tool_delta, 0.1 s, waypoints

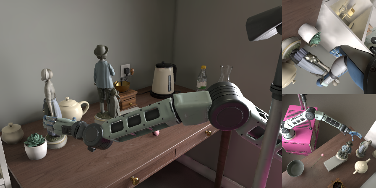R -302 434 819, -37 2 93, -93 0 -37, 81, tips 13 -8 103, 17 91 101, 3 95 101, -11 97 98, -23 95 81. Camera 602, 1 36 93, 100 -2 0

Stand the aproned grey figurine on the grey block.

R500524529495500500500t500499499i500500500m500499501r500500500l500500500
